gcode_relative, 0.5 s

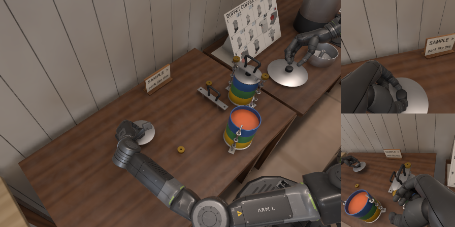R 359 -138 271, -17 74 -65, 98 7 -17, 20, tips 15 29 124, 21 65 125, 4 64 125, -12 65 121, -27 68 110. L 645 382 65, 8 -58 -81, -99 3 -11, 10, tips 16 -28 124, 15 -62 126, 6 -44 64, -10 -41 57, -22 -41 51. Base. Camera 181 647 883, 43 -40 -81, -70 -72 -1

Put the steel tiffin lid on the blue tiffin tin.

T1 G91 G1 X-0.3 Y0.1 Z0.1 A0.0 B0.0 C0.0 S20.7
T2 G91 G1 X-32.9 Y-33.8 Z28.6 A0.0 B0.3 C-3.6 S0.0
T2 M100 (thumb) 1.2 -10.7 -4.8
T2 M100 (index) 1.9 11.3 -5.9
